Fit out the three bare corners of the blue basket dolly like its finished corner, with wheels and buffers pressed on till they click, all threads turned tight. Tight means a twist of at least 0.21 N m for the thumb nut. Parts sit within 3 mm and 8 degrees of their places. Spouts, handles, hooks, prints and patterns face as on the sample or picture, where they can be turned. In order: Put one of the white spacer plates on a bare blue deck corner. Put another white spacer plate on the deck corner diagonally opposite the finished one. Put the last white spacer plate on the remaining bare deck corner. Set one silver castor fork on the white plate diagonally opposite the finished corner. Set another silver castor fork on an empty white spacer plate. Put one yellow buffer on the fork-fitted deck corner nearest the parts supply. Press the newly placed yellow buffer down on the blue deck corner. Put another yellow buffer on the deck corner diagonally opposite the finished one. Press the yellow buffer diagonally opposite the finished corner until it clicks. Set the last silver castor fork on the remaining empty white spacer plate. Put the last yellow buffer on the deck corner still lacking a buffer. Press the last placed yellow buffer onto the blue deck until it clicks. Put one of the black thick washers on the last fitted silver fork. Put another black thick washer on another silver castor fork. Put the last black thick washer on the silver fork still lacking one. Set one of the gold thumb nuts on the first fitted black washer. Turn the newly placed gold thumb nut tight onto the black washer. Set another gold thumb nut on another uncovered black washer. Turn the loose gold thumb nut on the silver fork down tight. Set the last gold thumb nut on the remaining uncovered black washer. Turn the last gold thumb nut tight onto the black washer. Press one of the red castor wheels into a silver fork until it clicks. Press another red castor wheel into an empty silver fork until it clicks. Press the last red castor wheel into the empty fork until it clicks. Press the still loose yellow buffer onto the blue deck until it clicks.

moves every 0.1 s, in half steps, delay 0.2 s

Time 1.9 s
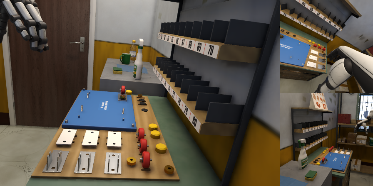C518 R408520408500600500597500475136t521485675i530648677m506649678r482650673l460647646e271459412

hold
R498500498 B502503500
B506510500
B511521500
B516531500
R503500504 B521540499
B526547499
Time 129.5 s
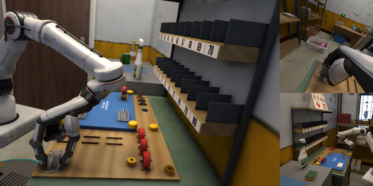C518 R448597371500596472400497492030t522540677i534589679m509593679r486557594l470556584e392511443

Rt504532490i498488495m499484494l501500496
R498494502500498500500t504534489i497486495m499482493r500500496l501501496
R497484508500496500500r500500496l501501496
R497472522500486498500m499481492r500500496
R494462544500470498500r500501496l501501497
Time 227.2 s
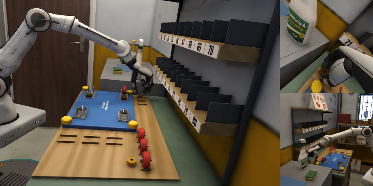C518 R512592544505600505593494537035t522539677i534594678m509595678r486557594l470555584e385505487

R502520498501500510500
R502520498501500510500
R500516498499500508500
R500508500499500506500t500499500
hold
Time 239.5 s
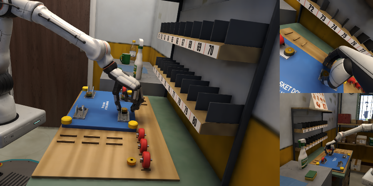C518 R495590469504600500600496508043t518531677i534595678m509594678r486557594l470555585e361493468

R533498448t498511499
R494498437t494508499
R456500452t492502500
R439500488t494497500
R441500520t497492501
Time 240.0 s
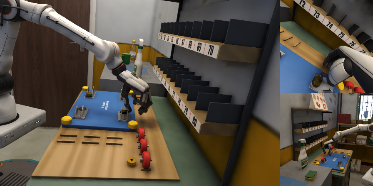C518 R502590461503600500600497508028t524545676i534595678m509594678r486557594l470555585e370495466

R457500533t501491502
R473500523t505493502
R487498506t505497501
Rt502500500
R496498497
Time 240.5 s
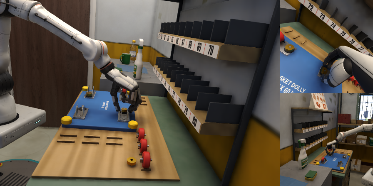C518 R491590464504600500600496508037t520536677i534595678m509594678r486557594l470555585e359492467

Rt501502500
hold
R500498500t500501500
R504498499
R513498512
R524498531
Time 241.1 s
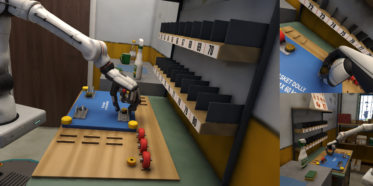C518 R491590464504600500600496508035t521538677i534595678m509594678r486557594l470555585e359492467

R541498538
R563498525t502505499
R562498486t500509498
R538500441t497511498
R493498430t497504499
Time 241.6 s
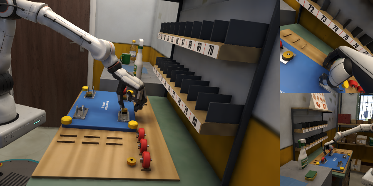C518 R500590470503600500600497508042t525531678i534595678m509594678r486557594l470555585e367494468

R450498455t499500500
R432494493t499498501
R442498524t500497501
R468502544t503494501
R503500555t505497500
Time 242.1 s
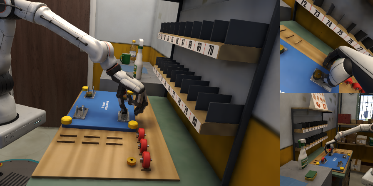C518 R497590460504600500600496508030t519543676i534595678m509594678r486557594l470555585e364494466

R536498545t505501500
R563498525
R564498486t501508499
R538500441t497509499
R493498430t497505499
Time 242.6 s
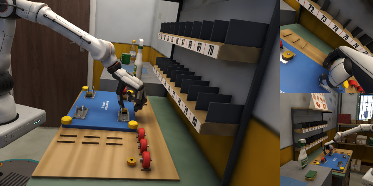C518 R500590470503600500600497508041t526532678i534595678m509594678r486557594l470555585e367494468

R449498457t497501500
R434496495t498499500
R442498526t500496501
R470500544t502495501
R503500555t506496501
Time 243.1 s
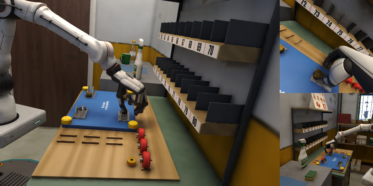C518 R497590460504600500600496508031t519542676i534595678m509594678r486557594l470555585e364494466

R536500545
R563498525t504505499
R564498488t501508498
R540498443t497510498
R495498431t496506499
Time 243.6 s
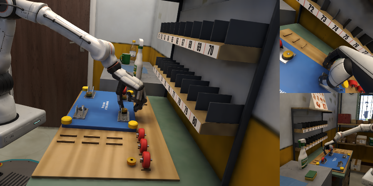C518 R500590470503600500600497508042t526531678i534595678m509594678r486557594l470555585e367494468

R452498455t496501500
R434496495t498498501
R442498524
R457500533t502495501
R475500521t504497501
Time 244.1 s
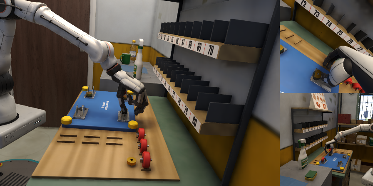C518 R497590460504600500600496508031t519543676i534595678m509594678r486557594l470555585e364494466

R485500506500496502500t503499500
R494500499499488504500t501500500
R498500498499478504500
R500500498499468504500t499501500
R500502500501462504500
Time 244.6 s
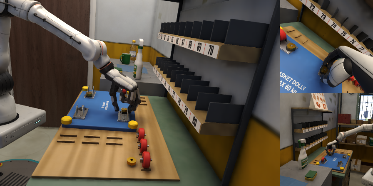C518 R491590464503600500599497512036t522537677i534595678m509594678r486557594l470555585e359492467

R500502500502460502500
R500500500502466502500
R500498498500480502500
R498500498500490502500
hold
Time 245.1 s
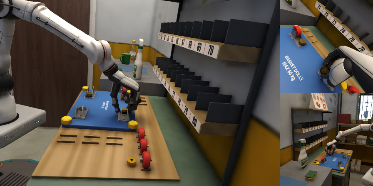C518 R491591464500600500590500543035t521538677i534595678m509594678r486557594l470555585e366494464

R498498500500498500500
hold
hold
hold
Rt500506500i500494500m500494500
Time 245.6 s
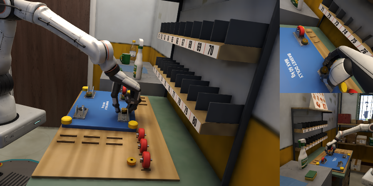C518 R491591464499600499588501548035t521538677i534595678m509594678r486557594l470555585e368495464

hold
Rt500506500i500494500m500494500
Rt500506500i500494500m500494500
Rt500505500i500499500m500494500
Rt501508498i499494498m500496498l500500499
Rt502526491i497486495m499488494r500501497l500501497
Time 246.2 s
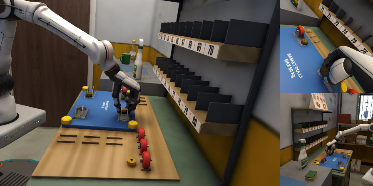C518 R491591464500600499588501548022t521545677i534589679m509587679r486557594l470555585e368495464

Rt504541482i496478492m499480489r500500496l501500496
R498498500t504534486i497481493m499482491r500500496l501501496
R500498500t504534487i497480494r500500496l501501496
R500498500500504500500r500500496l501501496
R500496502500514500500t504536485i496480493m500482491r500501496
R500498502500528502500t505541483i495478492m500480491r500501496l500501497
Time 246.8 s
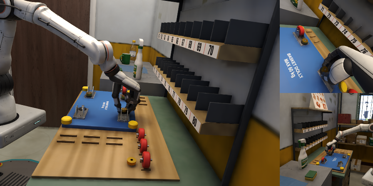C518 R491591464500600500588500548018t521547676i535587678m508586678r486557589l470556580e368495464

R500498500500542502500t507545480i495476491m499478489r500501496l500501497
R498498500500548500500t509548478i495476490m499476488r500501496l500501497
R498498500498548500500r499501497l500501497
R500498500498544500500t513547478r499502498
R498498502498540502500
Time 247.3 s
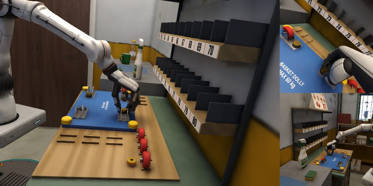C518 R491591464499600501598500521017t516547676i535585678m509586678r486558582l470558575e363493466

R498498500500542502500t517548478i495479492m496475487r500502498l500501499
R498498500500542502500
R498498500500544502500t520548478m496474487r500502499
R498498498498546502500
R498498498498542502500t522548477i496479491m497473486
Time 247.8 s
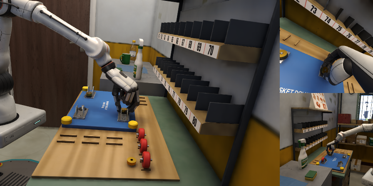C518 R491591464500600500598500482016t512548676i534584678m510587678r486560580l469560572e360492469

R498498498500532502500
R498498498500520502500t524548477
R502496498500510502500t524547478i495477491m502479489
hold
Rt525547477i495476490
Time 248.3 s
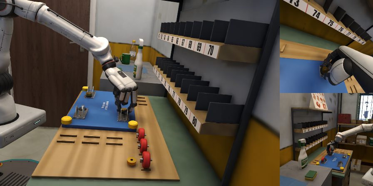C518 R491591464501600500589499454014t511549675i534585678m505583677r486561579l469560572e361493470

hold
R502496502
Rt524548477m500478488
hold
Rt525548477i493474489
hold
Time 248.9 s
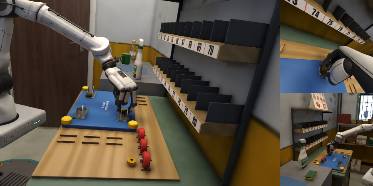C518 R491591464500600499588499453015t515548676i536585678m508584678r486561579l469560572e361493470

hold
Rt513526491i496486495m499488494
Rt499500500i501500500m499500500
Rt500499500i500501500m500501500
Rt501499500i500502500m501502500
Rt502499500i500503500m501503500
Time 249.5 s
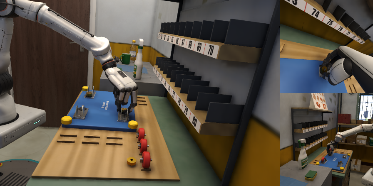C518 R491591464500600499588500453016t515547676i536586678m508584678r486561579l469560572e361493470

Rt502499500i500503500m500503500
Rt505493500i499507500m500509500r500497504l501498504
Rt507492500i498506500r500496505l500498504
Rt508493500r500497510l501497508
Rt503499500i498501500l500499505
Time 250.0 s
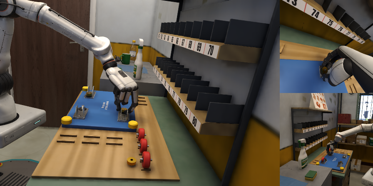C518 R491591464500600500588500452026t515542676i536590678m508589678r486561580l469559573e362493470

Rr500499505l500500505
Rr500500503l500500502
Rt500501500r500500503l501500502
Rr500500503l501500502
Rl501500502
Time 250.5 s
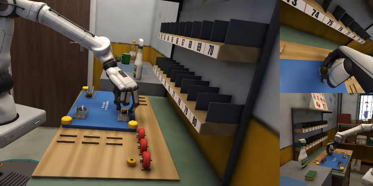C518 R491591464500600500588500452036t521537676i534594678m509595678r486557591l469557582e362493470

R498492500500502500500t500496500i500505500m500504500l500499502
R500480500
R504462497500504500500m500504500l500499501
R511444491500510500500i500501500
R518442472500518500500l501500500
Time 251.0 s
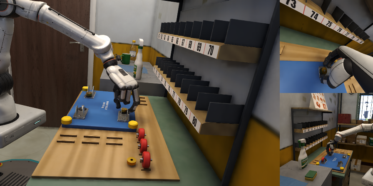C518 R492588464499600500587500451043t521534676i534599678m509598678r486557594l469556584e361493470

R517454448500528500500
R515474417500536502500
R512490395500540502500
R512502381500544500500
R511510376498546500500
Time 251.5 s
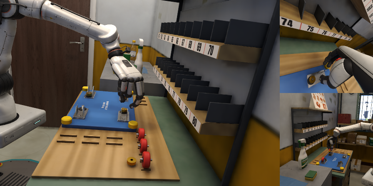C518 R496577451499600500573501432044t521534676i534599678m509599678r486557594l470556584e365494470

R511516376498546502500
R511522376498546502500
R509526376496546499500
R511528376496546499500
R512530381496544499500
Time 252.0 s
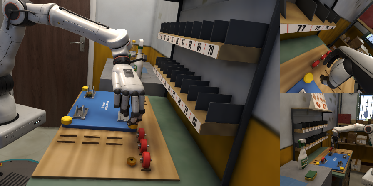C518 R499581418498600502538502408044t521534676i534599678m509600678r486557594l470556584e379499464

R515530389496540499500
R515528401498536500500
R515526419498530500500
R510522443496520499500
R506516469498512500500
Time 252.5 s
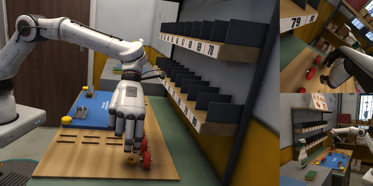C518 R502589389499600501501501400044t521534676i534599678m509600678r486557594l470556584e397512453

R502510486498506500500
R501506496
R498502500
hold
hold
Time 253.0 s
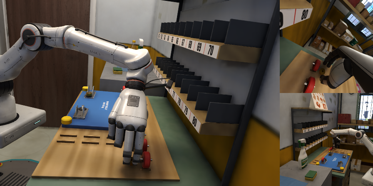C518 R504593382499600500493500400044t521534676i534599678m509600678r486557594l470556584e403520449

hold
hold
hold
R500498502
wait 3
R498506500
R498516500
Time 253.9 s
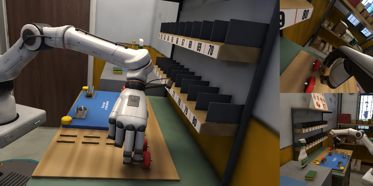C518 R504593382499600500493500400044t521534676i534599678m509600678r486557594l470556584e403520449

R498522500
R498520500
R498516500
R498510500
R498504500
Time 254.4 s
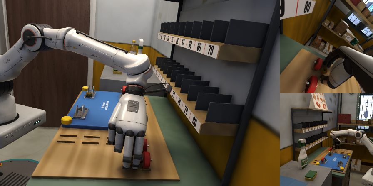C518 R504598382499600500493500400044t521534676i534599678m509600678r486557594l470556584e404520449

hold
hold
Rt500504500i500495500m500495500
hold
Ri500495500m500495500
Rt500503501i500494500m500495500
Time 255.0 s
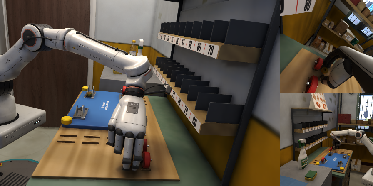C518 R504598382499600500493500400041t521535676i534598678m509597678r486557594l470556584e404520449

Rt500503500i500494499m500495500
Rt500504500i500493499m500495500
Rt500505500i500494500m500495500
Rm500495500
Rt500504500i500495500m500495500
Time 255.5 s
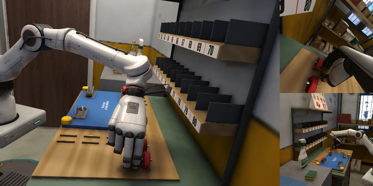C518 R504598382499600500493500400028t521541676i534590678m509589678r486557594l470556584e404520449

Rt500502500i500494500m501500500
Ri500494500
Rt500505499i500498499m500497499
Rt501514497i499496498m499493498r500501497l500500498
Rt502522494i498493497m499490496r500500496l501500496
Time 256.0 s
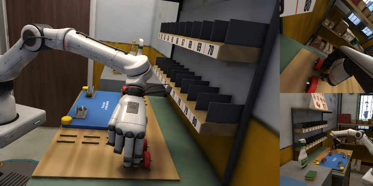C518 R504598382499600500493500400023t521541677i534584679m509587678r486557594l470556584e404520449

R496498499t502525493i498491497m499490496r500500496
R492486499500502500500i498490497m500489496r500500496l501501496
R477474509498508500500r500500496l501501496
R456462526498516500500t502520494i499491497m500490496r500500496
R439460550500522500500t501517495i499492497m499490496r500501496l500501497
